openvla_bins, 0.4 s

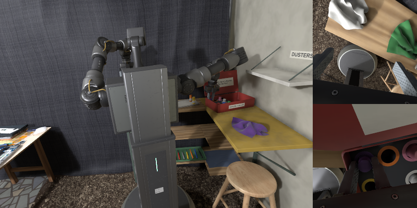R 457 -43 1360, 5 88 47, 97 -15 18, 25. L -229 -221 1345, 9 93 36, 97 -17 20, 110. Base. Camera 548, -8 -93 -36

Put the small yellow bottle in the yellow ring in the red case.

120 99 115 128 128 128 66 128 128 128 128 128 128 255 128 128 128
